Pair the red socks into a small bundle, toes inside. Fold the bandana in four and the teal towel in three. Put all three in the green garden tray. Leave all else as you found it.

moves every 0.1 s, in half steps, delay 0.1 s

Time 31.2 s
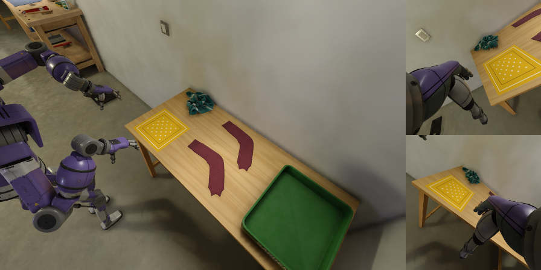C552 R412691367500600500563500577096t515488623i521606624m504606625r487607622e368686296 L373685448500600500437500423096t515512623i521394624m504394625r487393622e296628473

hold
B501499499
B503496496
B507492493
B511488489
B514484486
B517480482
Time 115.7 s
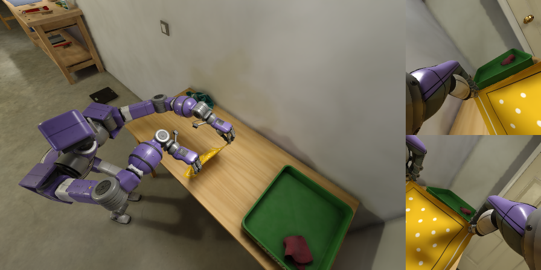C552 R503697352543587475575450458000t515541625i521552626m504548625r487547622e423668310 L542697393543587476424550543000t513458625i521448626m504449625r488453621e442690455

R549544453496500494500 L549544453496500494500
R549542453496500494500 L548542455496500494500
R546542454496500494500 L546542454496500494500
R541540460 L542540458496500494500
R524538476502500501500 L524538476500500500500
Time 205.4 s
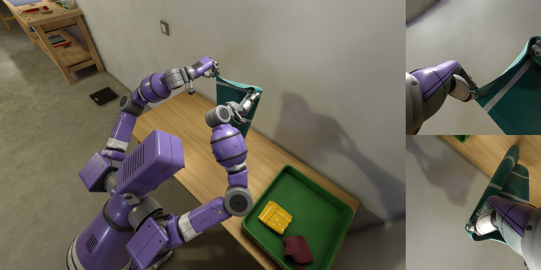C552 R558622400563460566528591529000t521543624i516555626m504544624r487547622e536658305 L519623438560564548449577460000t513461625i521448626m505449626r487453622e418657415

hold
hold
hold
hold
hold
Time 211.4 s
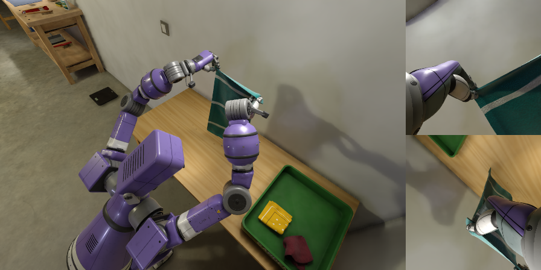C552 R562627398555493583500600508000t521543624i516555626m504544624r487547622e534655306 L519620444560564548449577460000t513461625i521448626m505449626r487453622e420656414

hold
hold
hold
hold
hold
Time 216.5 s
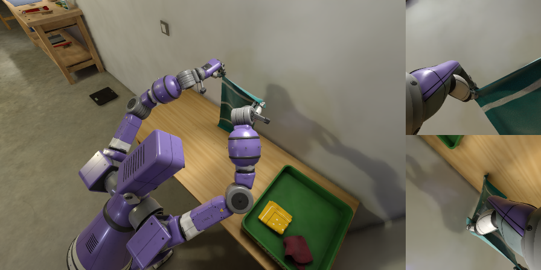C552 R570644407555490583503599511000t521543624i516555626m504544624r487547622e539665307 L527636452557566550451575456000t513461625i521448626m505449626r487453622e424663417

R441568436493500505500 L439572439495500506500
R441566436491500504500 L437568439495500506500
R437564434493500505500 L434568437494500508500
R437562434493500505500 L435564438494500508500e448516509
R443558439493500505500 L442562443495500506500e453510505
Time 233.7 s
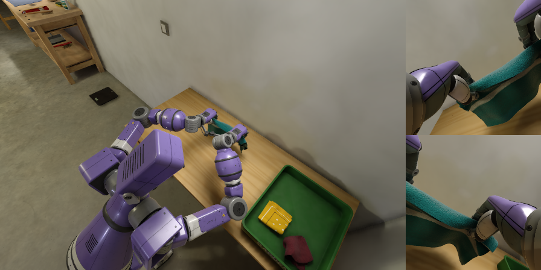C552 R558698410535587535561451562010t515533624i520558626m504558626r487552623e541705312 L522698434529587540448549430005t515463623i520442626m503443625r488448622e425685422

R509446509509498491500 L501444498m501508496
R503478504505498496500
L502500501501500498500
L502502501
hold
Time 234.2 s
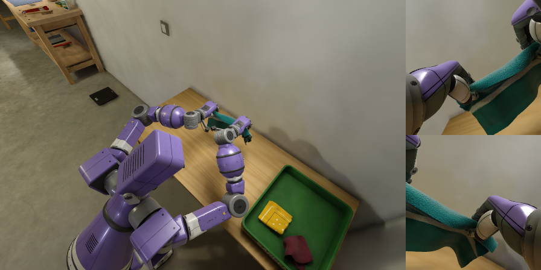C552 R560686412539582542556443560010t515533623i520559626m504558626r487552623e541700314 L523686434533582546452557433005t515462623i520442626m504442626r488448622e426681421

hold
hold
hold
hold
hold
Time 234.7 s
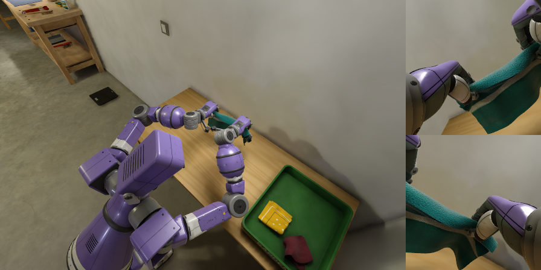C552 R560686412539582542556443560010t515533623i520559626m504558626r487552623e541700314 L523686434534582546452557433005t515462623i520442626m504442626r488448622e426681421

hold
hold
hold
hold
hold
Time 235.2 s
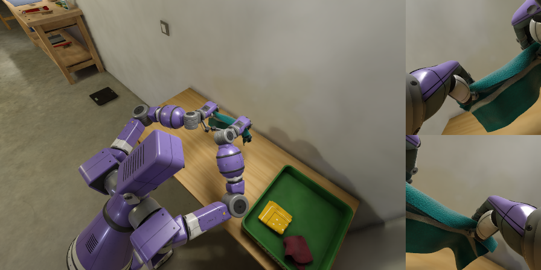C552 R560686412539582542556443560010t515533623i520559626m504558626r487552623e541700314 L523686434534582546452557433005t515462623i520442626m504442626r488448622e426681421

hold
hold
hold
hold
hold
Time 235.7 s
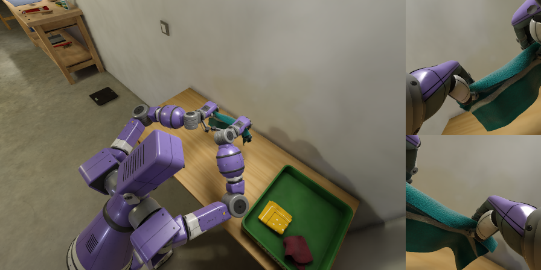C552 R560686412539582542556443560010t515533623i520559626m504558626r487552623e541700314 L523686434534582546452557433005t515462623i520442626m504442626r488448622e426681421

B501500498
B506499489
B513497474
B521495458
B527494445
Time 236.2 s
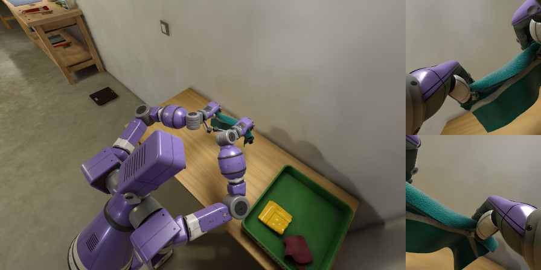C552 R565686408541582540558443558010t515533623i520559626m504558626r487552623e544700311 L529685432535582545450557435005t515462623i520442626m504442626r488448622e432681422

B532493436
B535492429
B537491425
B536491426
B533492433
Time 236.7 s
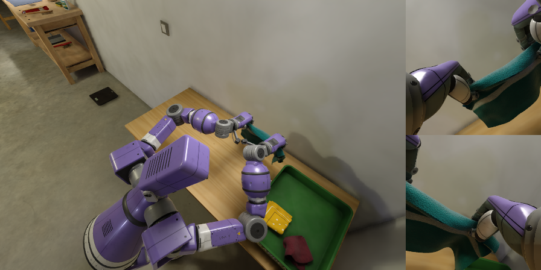C552 R602686379549582530570443543010t513533623i520558626m504559627r487552623e559700290 L573686411545582536436557448005t516462623i520442626m504443625r488448622e476681424

B529493440
B523494452
Rr502493497 B517496465
B510498481
hold
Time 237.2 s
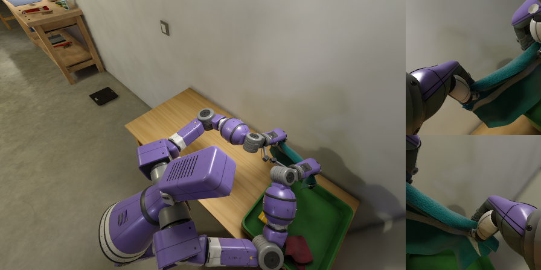C552 R628686348554582520577443528010t512533623i520558626m504559627r487553623e567700269 L606686385551582526427557462005t517462623i520442626m504443625r488449622e513681417

hold
hold
hold
hold
hold
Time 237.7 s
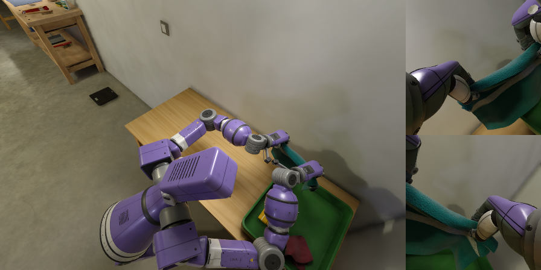C552 R629686347554582519577443527010t512533623i520558626m504559627r487552623e567700268 L607686384551582526427557463005t517462623i520442626m504443625r488449622e514681417

hold
hold
hold
hold
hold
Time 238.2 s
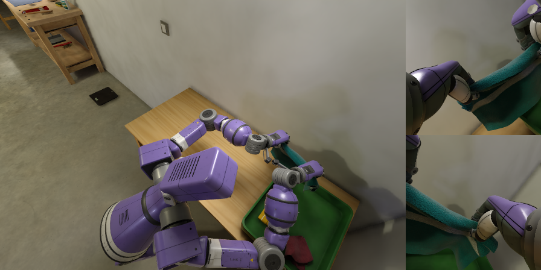C552 R629686347554582519577443527010t512533623i520558626m504559627r487552623e567700268 L607686384551582526427557463005t517462623i520442626m504443625r488449622e514681417

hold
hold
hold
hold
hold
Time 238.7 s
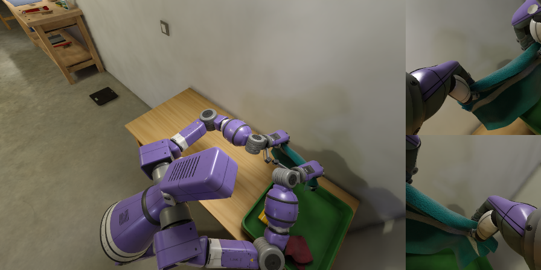C552 R629686347554582519577443527010t512533623i520558626m504559627r487552623e567700268 L607686384551582526427557463005t517462623i520442626m504443625r488449622e514681417

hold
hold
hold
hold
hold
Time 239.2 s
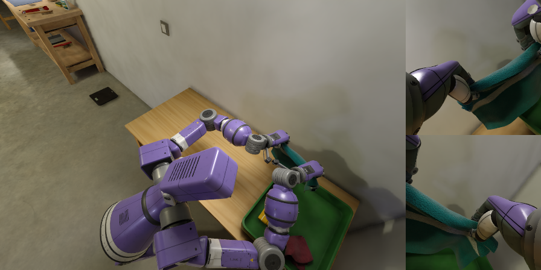C552 R629686347554582519577443527010t512533623i520558626m504559627r487552623e567700268 L607686384551582526427557463005t517462623i520442626m504443625r488449622e514681417

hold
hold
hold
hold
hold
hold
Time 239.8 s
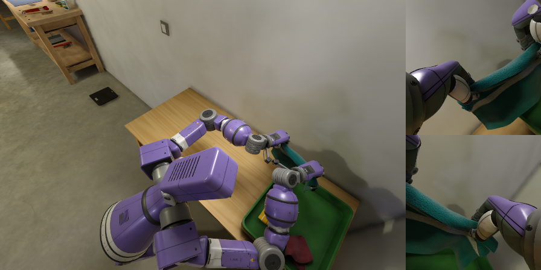C552 R629686347554582519577443527010t512533623i520558626m504559627r487552623e567700268 L607686384551582526427557463005t517462623i520442626m504443625r488449622e514681417

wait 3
R540506480500496500500 L530506473500496500500
R579512460500492500500 L560514445500490500500
R603518445500492500500 L577520425502488501500
R601518448501492498500 L574518430500488500500e561494399
R596518453501490498500 L571518435501488498500e551492396
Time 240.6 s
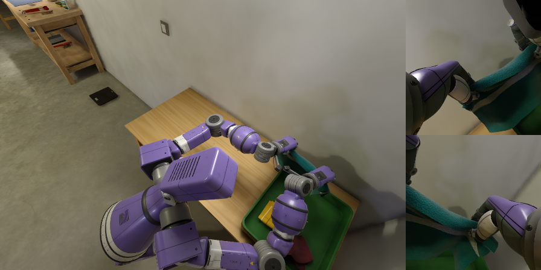C552 R642688341553582521577443531010t512533623i520558626m504559627r487552623e567700265 L617688375549582529429557459005t517462623i520442626m504443625r488449622e524681405

R591522454503492499500 L567520440501488498500
R583536462503494499500 L562536449501490498500
R570548473502494496500 L553550462501492498500
R549568487 L538570479
R530582493501498498500 L523584490500498500500
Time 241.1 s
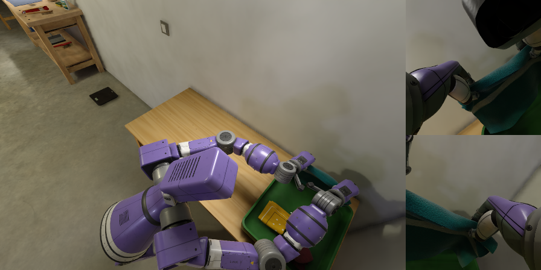C552 R664696331551582525574443536010t513533623i520558626m504559627r487551623e567699267 L633696362546582533433557452005t516462623i520442626m504443625r488449622e535683380

R511592492500500500500e495538488 L506592492
R493588487499500502500e490544475 L491588486497500501500
R477586475498500504500e485552459 L476586476496500503500
R467576467497500505500e482548448 L467576467495500504500
R461570458496502507500 L460572459495500509500
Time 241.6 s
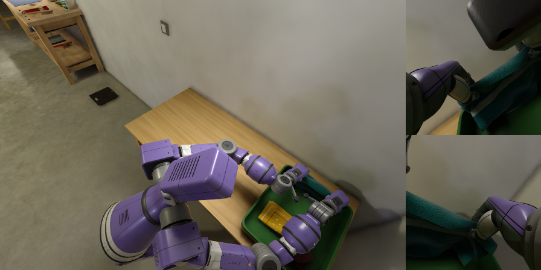C552 R665719328550583525574444537010t513533624i520558626m504559627r487551622e565710263 L634719358545583533433556451005t516462623i520442626m504443625r488449622e536695377

R458564456495500509500 L458564456495500509500e499526493
R457564453495500511500 L457562453493500510500e501524489
R459558457496500512500 L459558457493500510500
R473538473 L473538475
hold
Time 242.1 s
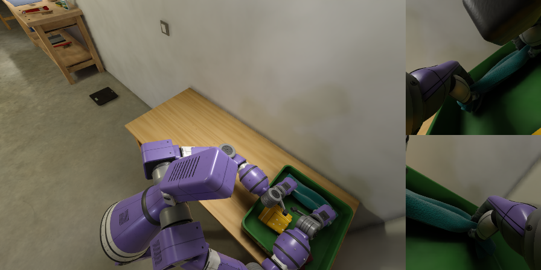C552 R654737315543588521579452539010t513532624i520557626m504558626r488551622e558720246 L622737345538588528429547448005t516462623i520442626m504443625r488449622e535704376

L500500500499498502500
hold
R501502498499500502500 L500500500
hold
R500500500
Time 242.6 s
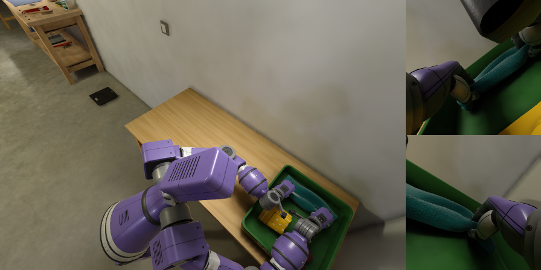C552 R653738315542588521579453539010t513532624i520557626m504558626r488551622e558720246 L622738345537588528429547447005t516463623i520442626m504443625r488449622e535704375

Ri500482493
hold
L500502500
Rt504527490
Rm500489496
hold
Ri498482493
Rm501489495
Rt504525491i499485494m501492496r500498498 Lt501480492i500514494m501506497r500499500
Rt503512497i501497498m501501498r499508500 Lt500494497i501503498m500497499r499491500
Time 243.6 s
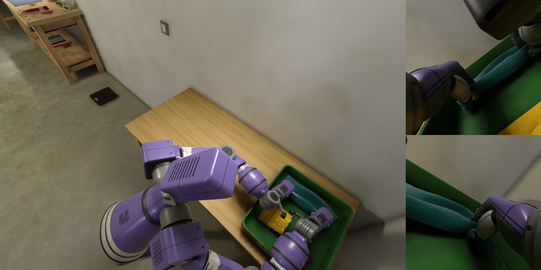C552 R653738315542588521579453539010t513531624i520556626m503557626r488550622e558720246 L622738345537588528429547447005t516463623i520442626m504443625r488449622e535704375

Rt502496500i501511499m501512499r500516500 Lt499510500i501490499m500488500r500482501
Rt502490500i500514499m501512499r500519500 Lt498516501i500487500m500486500r500480500
Rt502488500i499515499m501513499r501516499 Lt498517501i500487499m500487500r501487499
Rt501490500i499510499m500507500 Li500492500m500494500r500494499
Rt500497500i500503500m500503500r500504500 Lt500504500i500498500
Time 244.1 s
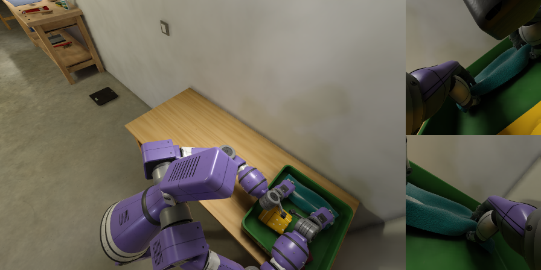C552 R653738315542588521579453539031t515523624i521570625m504570625r487569622e558720246 L622738345537588528429547447031t515476624i521430625m504429625r488429622e535704375

Lt501500500
Rt500502500m500499500 Lt500499500
Ri500499500 Lt500499500
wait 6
R500484500 L500484500
R499456497499500502500 L498456499
R496428495498500504500 L496430495499500502500
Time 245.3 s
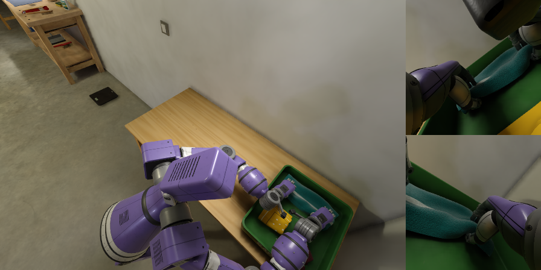C552 R653737315542588521579453539036t515521624i521573625m504572625r487573622e558719246 L622737345537589528429547447037t515479624i521428625m504427625r487427622e535704375

R494416495498500504500 L494418495497500505500e504448500
R494410495497500505500 L495410493495500506500e503428499
R493400492496500507500 L493400492495500506500e499412497
R491394491495500509500 L491394491496500507500e497412489
R491390491495500509500 L491388491495500509500e490408484
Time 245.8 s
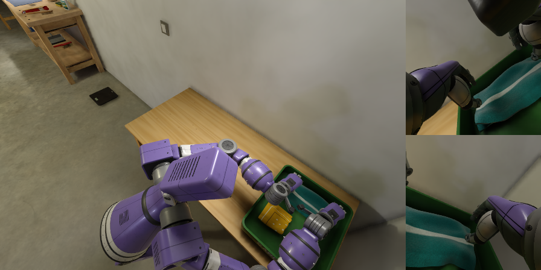C552 R652715313538590519581457540036t515521624i521573625m504572625r487573622e562708247 L620716343534591525427542446037t515479624i521428625m504427625r487427622e536688375

R492410494496500507500 L493410492495500506500
R496454495498500504500 L496456495496500503500
hold
hold
hold
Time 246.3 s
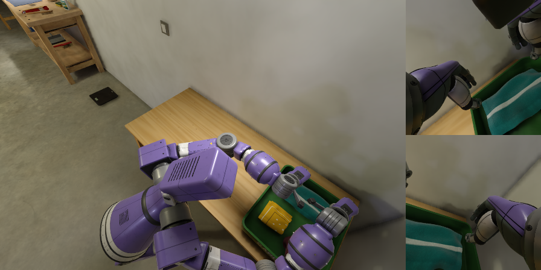C552 R650698312533593517583463541036t515521624i521573625m504572625r487573622e564698250 L619699342530593522425537445037t515479624i521428625m504427625r487427622e534675372

B497500500
B488498498
B474496495
B461495493
B449493491
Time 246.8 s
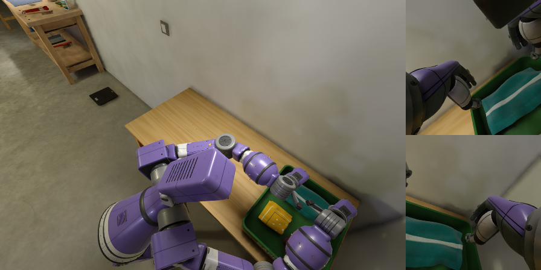C552 R647699309533593517583463541036t515521624i521573625m504572625r487573622e560698247 L615699339530593522425537445037t515479624i521428625m504427625r487427622e531675370

B441492490
B436492489
B435492489
B436492488
B441492489
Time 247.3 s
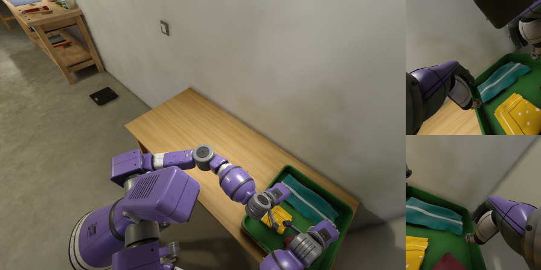C552 R618698288534593516585462538036t515521624i521573625m504572625r487573622e530698230 L588699319531593521423537448037t515479624i521428625m504427625r487427622e505675354

B448493491
B458494493
R503502504 B471496495
B485498497
hold
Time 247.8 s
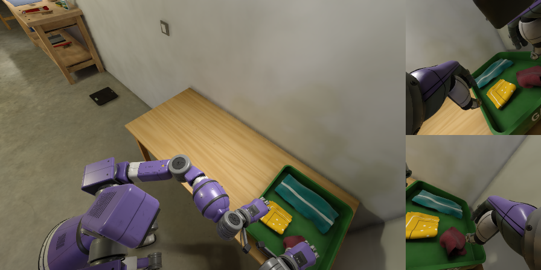C552 R594698272535593515586462535036t515521624i521573625m504572625r487573622e505698216 L565698304532593520422538450037t515479624i521428625m504427625r487427622e484675341

hold
hold
L498498499
hold
hold
